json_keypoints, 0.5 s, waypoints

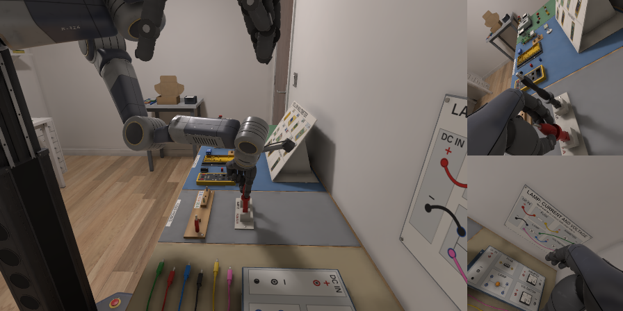R 489 -259 489, 0 0 -100, 100 0 0, 96, tips 15 -12 123, 21 106 124, 4 106 125, -13 107 122, -28 104 102. L 509 123 109, 0 0 -100, 29 -96 0, 13, tips 15 -33 124, 24 -61 125, 6 -61 126, -10 -40 66, -22 -39 60. Base. Camera 548 -510 482, -11 92 -38, 99 12 0
{"right": {"points": [488.8, -258.6, 609.3, 430.5, -258.7, 489.5, 546.5, -258.6, 489.2], "thumb": [15.0, -12.0, 123.1], "index": [21.1, 105.6, 124.2], "middle": [4.0, 106.3, 125.3], "ring": [-12.5, 106.7, 121.6], "little": [-28.1, 104.4, 102.2]}, "left": {"points": [509.2, 122.8, 229.1, 514.0, 106.6, 109.1, 504.3, 138.4, 109.0], "thumb": [14.9, -32.6, 124.2], "index": [23.7, -60.9, 125.2], "middle": [6.4, -60.8, 125.5], "ring": [-9.6, -40.4, 65.8], "little": [-21.6, -38.9, 59.8]}, "base": [0.0, 0.0, 0.000]}

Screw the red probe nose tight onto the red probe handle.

{"right": {"points": [488.4, -258.2, 609.5, 430.0, -258.5, 489.7, 546.0, -258.4, 489.3]}, "left": {"points": [508.1, 123.3, 228.6, 503.4, 114.0, 108.6, 512.6, 131.7, 108.6], "thumb": [15.9, -39.5, 122.1], "index": [23.0, -58.0, 124.2], "middle": [6.4, -56.9, 123.5], "ring": [-9.6, -40.4, 61.2], "little": [-20.0, -38.9, 55.0]}, "base": [0.2, 0.1, 0.000]}
